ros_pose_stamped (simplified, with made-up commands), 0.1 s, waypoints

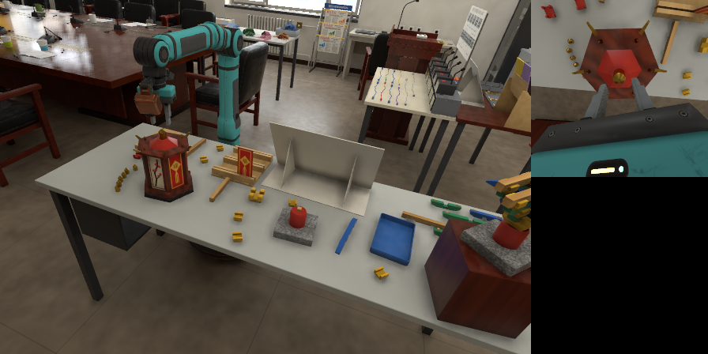R 581 -155 1061, 0 0 -100, 0 100 0, 42. Camera 1557 223 1518, -83 0 -56, -5 100 7
pose: {position: {x: 0.5809, y: -0.1550, z: 1.0613}, orientation: {x: 0.000, y: -1.000, z: -0.001, w: 0.001}}
gripper: {position: 0.0416}

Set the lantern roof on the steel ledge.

pose: {position: {x: 0.5808, y: -0.1550, z: 1.0265}, orientation: {x: 0.001, y: -1.000, z: -0.001, w: 0.001}}
